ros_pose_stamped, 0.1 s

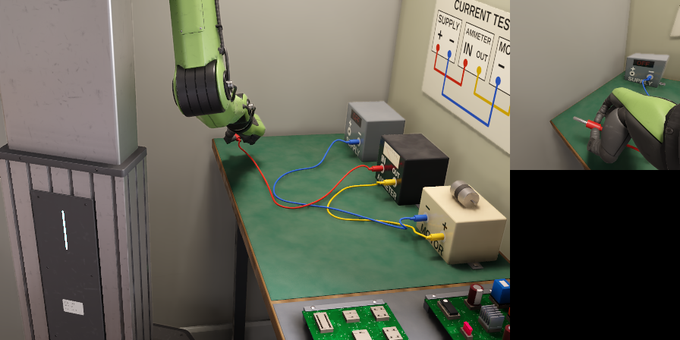R 323 -213 54, 39 46 -80, 78 -63 2, 2, tips 17 34 106, 18 57 107, 6 45 63, -10 43 55. Base. Camera -1091 -581 670, 88 20 -43, 24 -97 4
pose: {position: {x: 0.3232, y: -0.2132, z: 0.0540}, orientation: {x: -0.856, y: -0.410, z: -0.289, w: 0.128}}
gripper: {position: 0.0025}
thumb: {thumb_x: 0.0167, thumb_y: 0.0339, thumb_z: 0.1062}
index: {index_x: 0.0184, index_y: 0.0575, index_z: 0.1073}
middle: {middle_x: 0.0064, middle_y: 0.0452, middle_z: 0.0628}
ring: {ring_x: -0.0100, ring_y: 0.0432, ring_z: 0.0555}
base: {forward: 0.0000, left: 0.0000, turn_left: 0.000}

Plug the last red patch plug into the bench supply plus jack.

pose: {position: {x: 0.3330, y: -0.2224, z: 0.0591}, orientation: {x: -0.876, y: -0.355, z: -0.288, w: 0.153}}
gripper: {position: 0.0004}
thumb: {thumb_x: 0.0176, thumb_y: 0.0384, thumb_z: 0.1045}
index: {index_x: 0.0195, index_y: 0.0515, index_z: 0.1040}
middle: {middle_x: 0.0064, middle_y: 0.0454, middle_z: 0.0629}
ring: {ring_x: -0.0099, ring_y: 0.0432, ring_z: 0.0554}
